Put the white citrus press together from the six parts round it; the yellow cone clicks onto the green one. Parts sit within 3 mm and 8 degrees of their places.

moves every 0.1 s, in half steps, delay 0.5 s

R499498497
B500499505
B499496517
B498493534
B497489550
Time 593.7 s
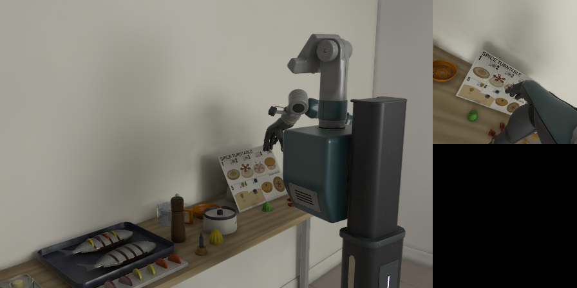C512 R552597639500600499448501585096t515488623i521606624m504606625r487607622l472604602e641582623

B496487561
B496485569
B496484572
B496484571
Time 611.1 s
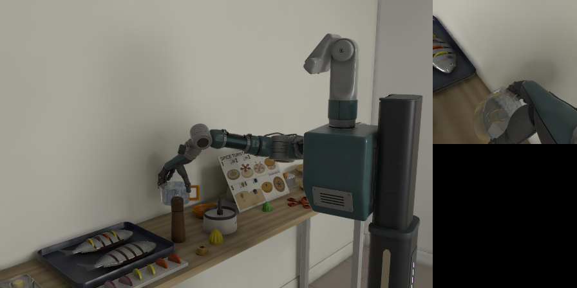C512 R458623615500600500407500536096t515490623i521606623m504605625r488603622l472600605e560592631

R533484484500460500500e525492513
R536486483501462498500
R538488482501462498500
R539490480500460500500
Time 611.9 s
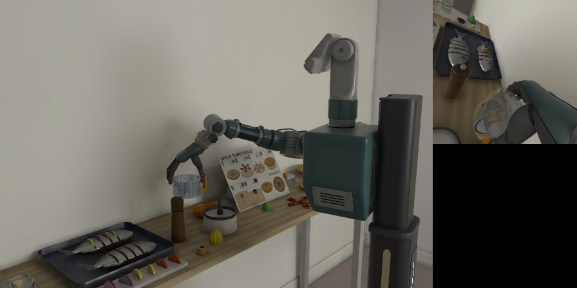C512 R470615610500600500401500483096t515490623i521606623m504605625r488603622l472600605e570590637

R541490481498460499500
R540492482498460499500
R540492482500460500500
R538494482501462498500
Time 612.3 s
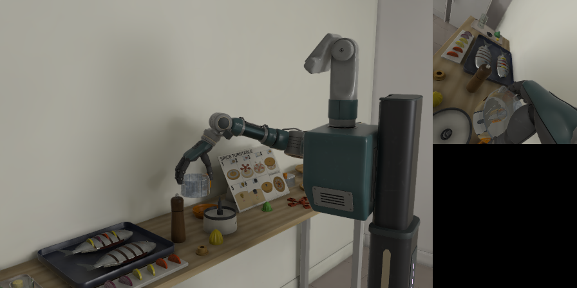C512 R478614607499600500410500456096t516491623i521608622m504606625r488603622l472600605e575590638

R541496481501466498500
R543498479501470498500
R540504482500478500500
R528510487500486500500
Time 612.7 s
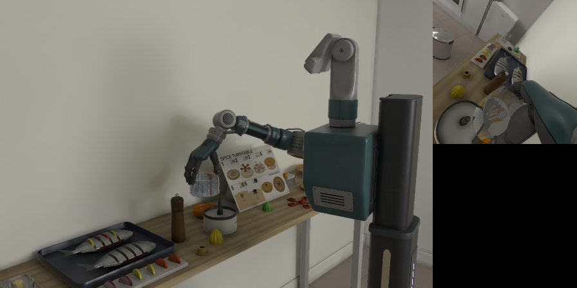C512 R487612603500600499427499432096t515490623i521608622m504606625r488602622l472600605e578591639

R516508491
hold
hold
Rt498512501r500498500
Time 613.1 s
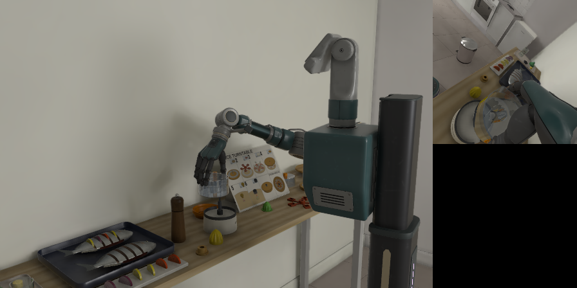C512 R495611600500600500446500416096t515490623i521607623m504606625r488602622l472600605e580592640

R499500497
R499510497
R501526498503500499500e506506500
R501544498e509512499
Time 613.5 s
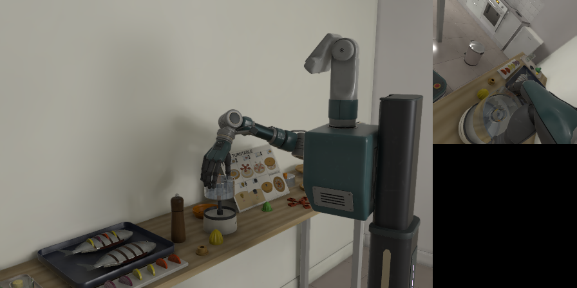C512 R499613598500600500452500412096t515490623i521607623m504606625r488602622l472600605e582593640

R501554498503498499500t497510501m500487501r500497501e510518497
R501550496
R501538496502500501500
R499526497
R501520498
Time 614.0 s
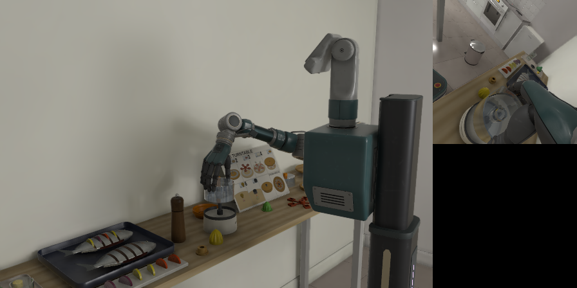C512 R499617599501600500452501412096t516491623i521608622m504606625r488603622l472600605e582594640

R501518498
R501516498
hold
hold
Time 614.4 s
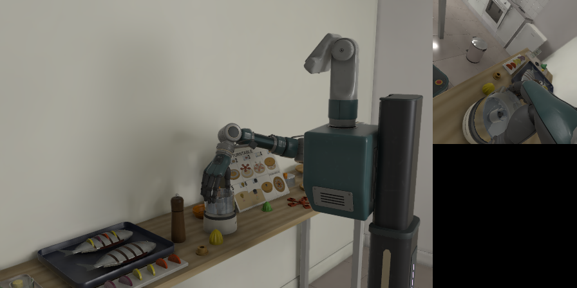C512 R499626598501600501452501412096t515491623i521608622m504606625r487602622l472600605e584597639

hold
Rt498508501i499493502m501490501r501498500
Rt499503501i500498501m500497501r500499500l500501500
Rt500499500i500501500m500501500r500501500
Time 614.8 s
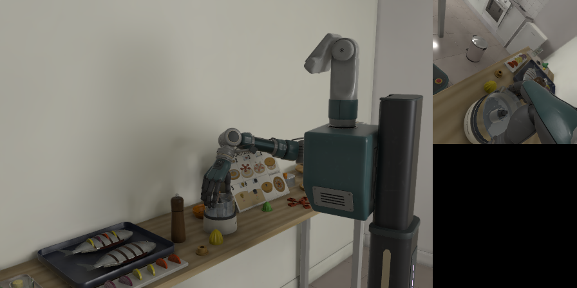C512 R499630599501600501452501412096t515490623i521608622m504606625r487602622l472600605e585599639

Rt500499500i500501499m500501499r500501500
Rt500499500i500502498m500502498r500502500l500502499
Ri500502498m500503498r500503500l500502499
Rt500496499i500506497m500506497r500507497l500505497
Rt500492496i500508496m500506497r500509496l501506496
Ri500505497m500503498
Ri500501499
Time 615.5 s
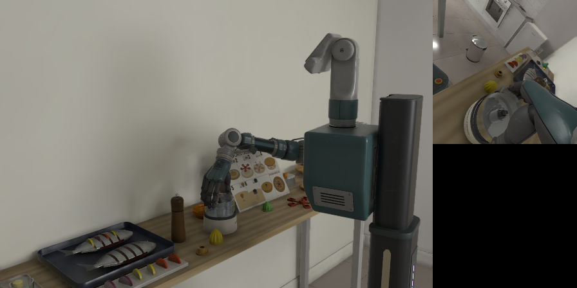C512 R499630599501600501452501412096t515487623i521610622m504607625r488603622l472600604e585599639

R501498496i500498501l499504497
R501488496i500497502
R501476498t500499498i500499501m500502499r500503498l500504497
R497460503500508500500t499496497i500503498m500505497r500506496l499509493
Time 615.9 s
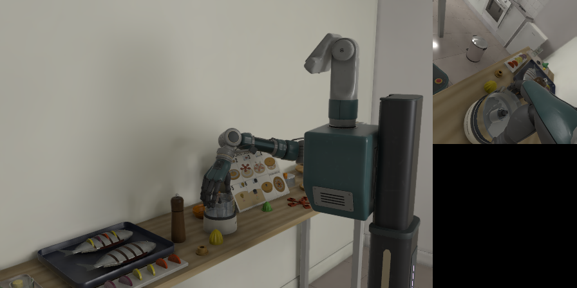C512 R499630599501600501452501412096t515483621i521615619m504613622r488610619l472604602e585599639

R494452511500520500500t498496497
R490464522500530500500r500503498
R487488529500534500500t501499499m500501499
R486506533499538502500
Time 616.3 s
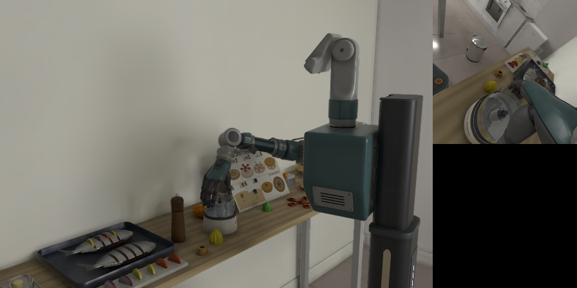C512 R499629598501600501452501412096t515479619i521615618m504614621r487614618l473607601e585599639

R485514535499538502500
R485518535500538500500
R485522537500538500500
R485524537500540500500e516498503
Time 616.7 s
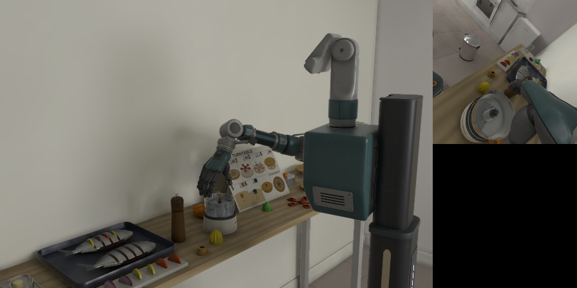C512 R497621602501600501439501420096t513475616i521618616m504619618r487619614l472614595e586595640

R485522537502538501500
R485520537501538503500
R485522537499538502500
R485524537500538500500
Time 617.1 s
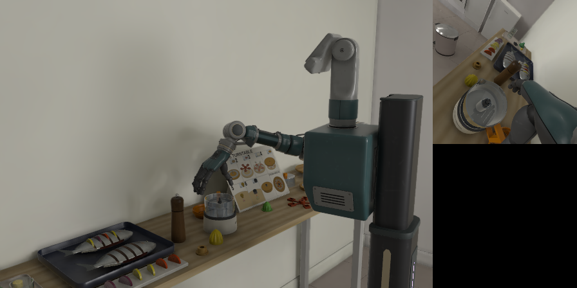C512 R494625610501600500420501440096t515475616i521618616m504619618r487619614l472614595e590596640

R485524535502538501500
R486526533502538501500
R486528533500538500500
R487534531500536500500
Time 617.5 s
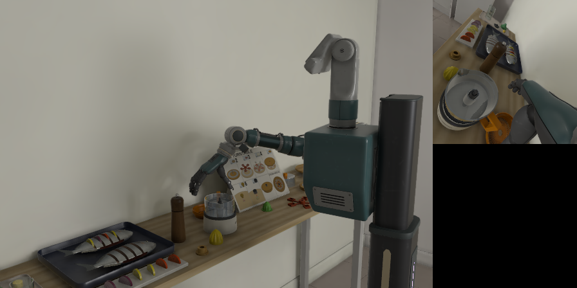C512 R491629618500600500406500465096t515475616i521618616m504619618r487619614l472614595e592596641

R488542528502532501500
R493540519502524501500
R495532507501516503500
R500518500
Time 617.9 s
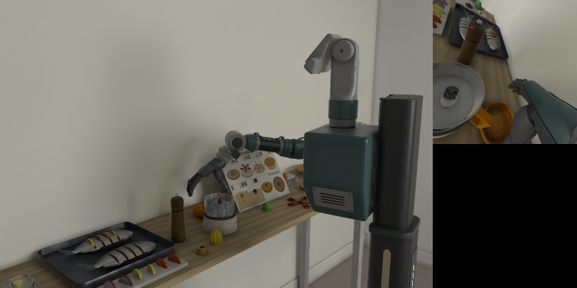C512 R488634625501600500401501488096t515475616i521618616m504619618r487619614l472614595e592598640

hold
R501498498
hold
Rt500501501i500499501m500498501r500498501l500499500
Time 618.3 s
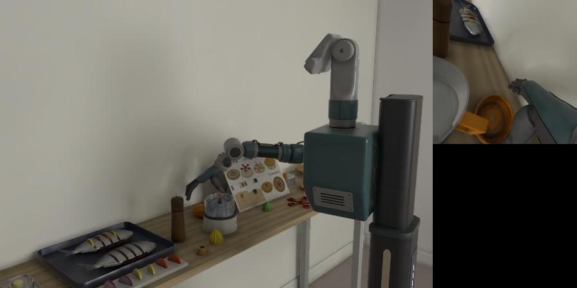C512 R485643631501600500401501512096t515475616i521618616m504619618r487619614l472614595e592602639

R501506498501500498500t500502501i500499500m500499500
R501514498t500507503i500497501m500498500
R501526498t500501501i500501500m500501500
R501532498t500504502i500499501m500499501
R501528496t500508503i500496502m500498501
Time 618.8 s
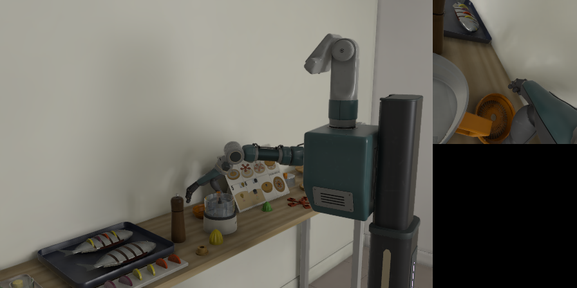C512 R485645631500600500401500514096t515475616i521618616m504619618r487619614l472614595e592602639

R499520496500500500500t500498499i500499501m500499501r500499501l499495504
Rt500501501i500497502m500496503r500495503l499490506
R501506498i500498502
Ri500496503m500495503r500495503l500496502
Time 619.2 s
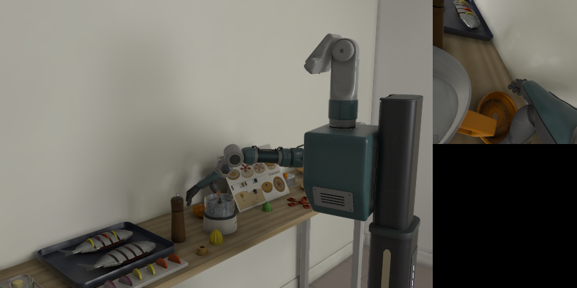C512 R485649632501600500401501514096t515479618i521617617m504618618r487618615l473611598e592603638

Rt500501501i500496503m500495503r500496503l500501500
Rt500503502i500494503m500495503r500496503
Rt500503502i500493503m500495502r500495503
Rt500504502i500498501m500495501r500494501l500498501
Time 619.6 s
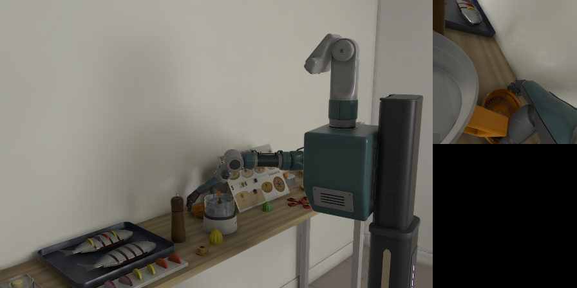C512 R485652631501600500401501514096t515481619i521614619m504615620r488615617l472603603e592605637

Rt501500500m500495501r500494501l500497502
Rt500505502i500498501m500501500l500499500
Rt500512503i500494502m500499500
R499498497t500519505i500491503m500498500
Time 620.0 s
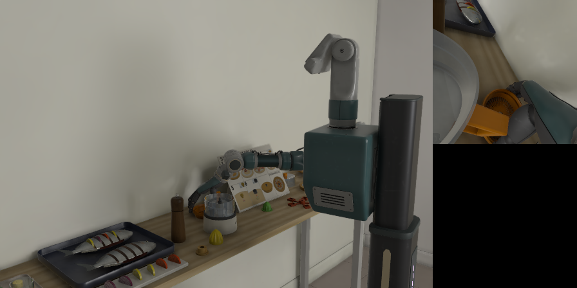C512 R485653631501600500401501514096t515483621i521609622m504609624r488610621l472603603e592606637

R498488495t500520505i500489503m500495501
R493478491m500494501r500497501
R468466476i499489503
R443462458e437488492
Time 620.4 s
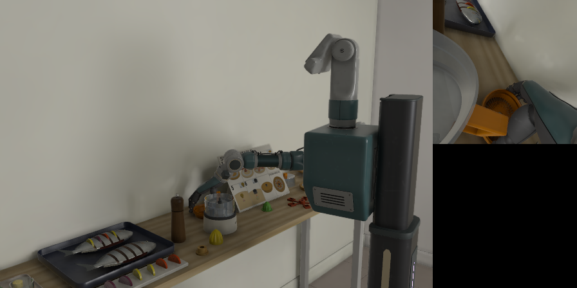C512 R485653631501600500401501514096t515482621i521609623m504607625r488603622l472599605e592606637

R423458443500500500500t500518504r500498500
R416458438
R420454433
R429446432
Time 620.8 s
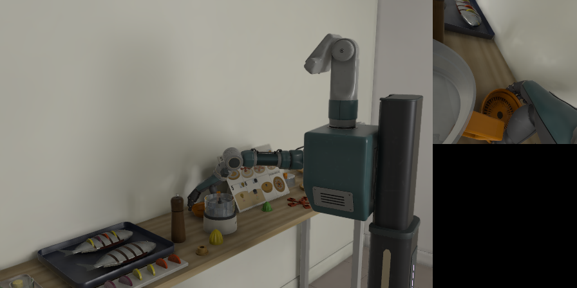C512 R484650631501600500401501514096t515485622i522608623m504607625r487603622l473598605e591605638

R460432433
R497418435
R538412448t499517504m501494501r501497501
R565416459
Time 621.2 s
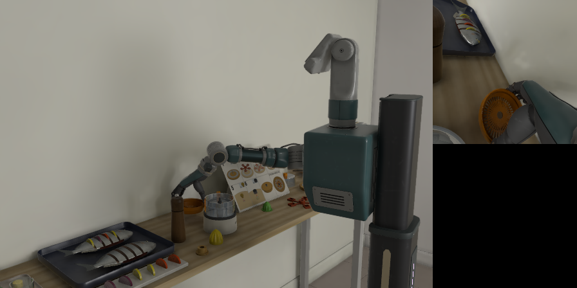C512 R468642619501600499401501514096t515485622i521608623m503607625r487603622l473598605e575603634

R582426472e541470529
R588428478
R591432481
R591438481
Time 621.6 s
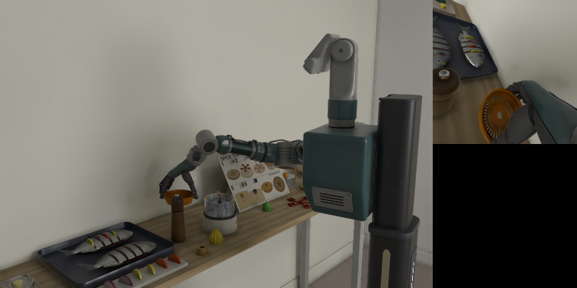C512 R462627606501600500401501514096t515485622i521608623m503607625r487603622l473598605e563599630

R590470481
R584510483
R557554488
R525578494
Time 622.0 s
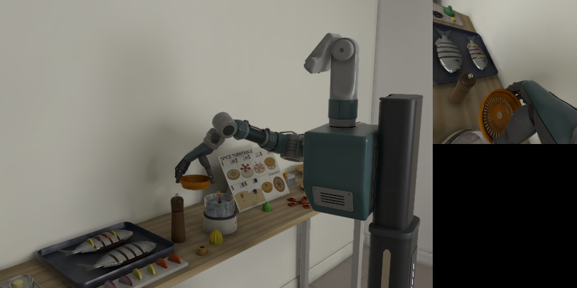C512 R479611601500600500401500514096t515485622i521608623m504607625r488603622l473598605e570593636

R506572496
R501548498
R501522498
hold
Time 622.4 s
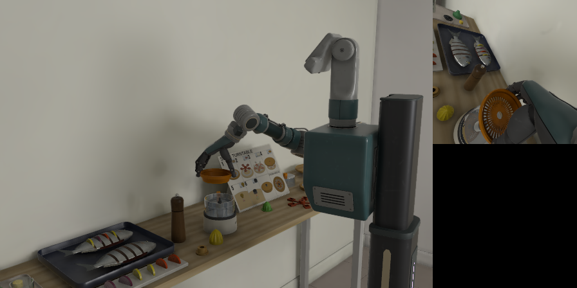C512 R497608598500600500401500514096t515485622i521608623m504607625r488603622l473598605e581591640

hold
R499508496503500499500
R498516495503500497500
R498522495503500497500
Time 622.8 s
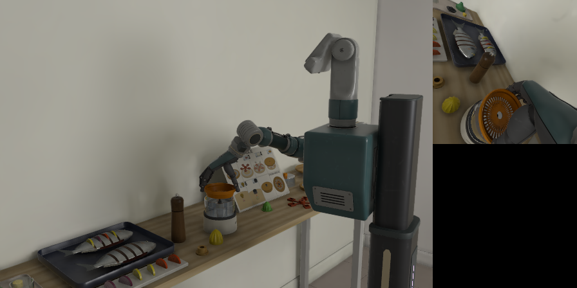C512 R498621598501600500401501514096t515485622i521608623m504607625r488603622l473599605e588598640

R499522497
R501520498
R501516498e508500503
hold
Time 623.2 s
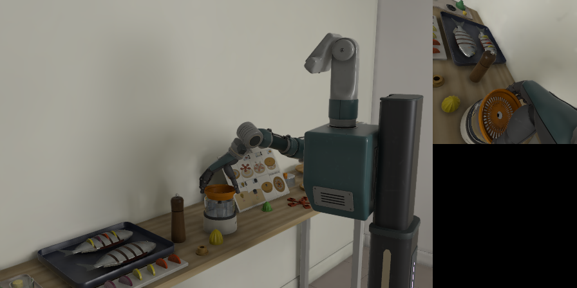C512 R498623598502600501401502514096t515485622i521608623m504607625r488603622l473599605e587598639

R501502498t500517504i498490503r500498500
hold
hold
Rt500508503i500495502m500497501r500499500l500501499
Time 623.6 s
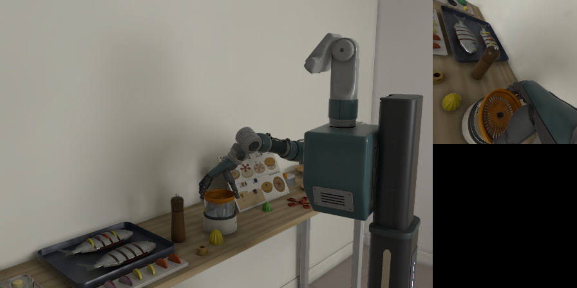C512 R498627598502600501401502514096t514485622i521608623m504607625r488603622l473599605e587600639

R501498498t500499500i501500500m500499500r501500500l500499500
Ri501501500m500501500r500501500l500501499
Rt499500500i500501499m500502499r500502500l499504498
Rt500499500i500502498m500503498r500503500l499506497
R499496497i500502498m500503498r500503499l499506497
R499484497t501493496i500509494m500508495r500509496l499511494
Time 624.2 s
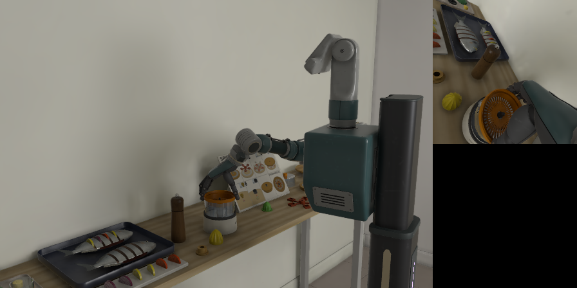C512 R498627598502600502401502514096t515484622i521608623m504607625r487603622l473599605e588599639

R501470496t501496497i500506497m500506497l500510494
R501464496t500498498i500503498m500503498
R501466496t500502500i500498501m500499500r500503498l500504497
R499478497t500502500i500497502m500499501r500501499l499504497
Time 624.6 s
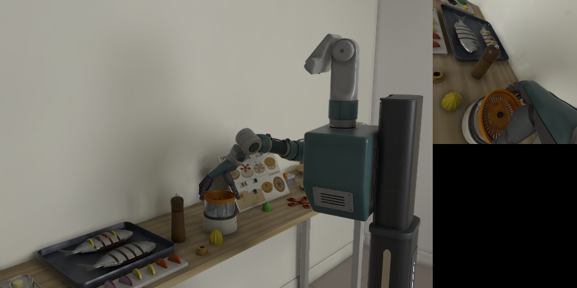C512 R498627598502600502401502514096t514481621i521610621m504610623r487606622l473599605e588599639

R501490498t500501500l499503498
R501498498t500501500
hold
hold
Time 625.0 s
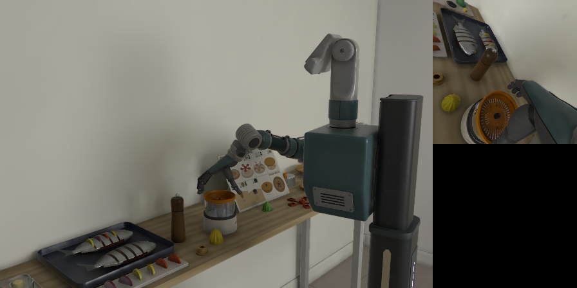C512 R498623598502600502401502514096t515477618i521617618m504616620r487613618l473608600e586597640

Rt500501501i500499501m500499500r500499501
Rt500503502i501496502m501497501r500478503l501492505
Rt500506504i502494504m502495503r501441489l503463510
Rt500507504i502493504m502493504r502433464l506434491
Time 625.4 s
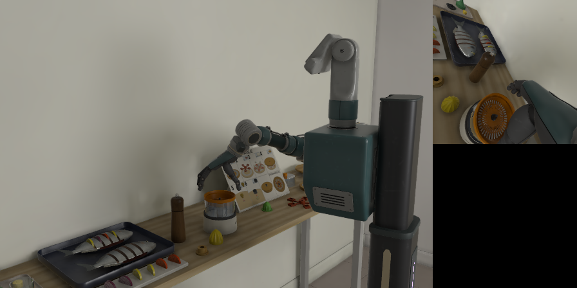C512 R498620598502600502401502514096t515480618i521614620m504615621r487614617l472612597e586596640

Rr502452449l506440463
Rr502483461l506468454
Rl502493473
hold
R501498498t500503501i500497501m500497500r500500498l500500496
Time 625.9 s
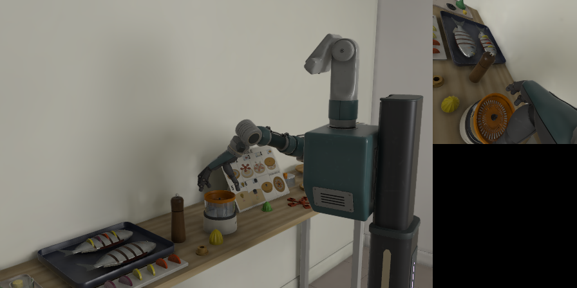C512 R498620598502600502401502514096t515483621i523610622m505611623r488571615l473587607e586596640

R504490501t500508501i500492501m500491500
R511480506500502500500t500511501i500489501m500488500
R529478525500506500500t500512500i500488500m500488500
R550486545500508500500t500512500i500489500m501488500
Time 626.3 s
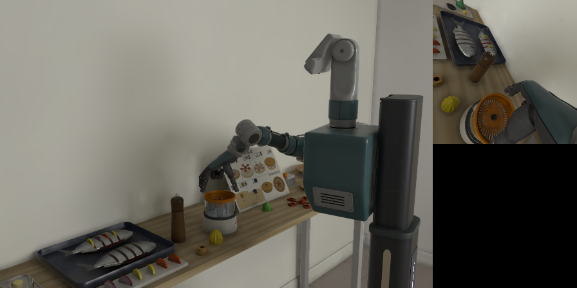C512 R498620598502600502401502514096t515488623i524606624m506607625r490540568l479539563e586596640

R568500560499512502500t500512500i500489500m501488500
R574512567499514502500t500513500i500489500m500488500
R575520569500514500500t500506500i500496500m500495500
R573524570500514500500t500504500i500495500m500495500
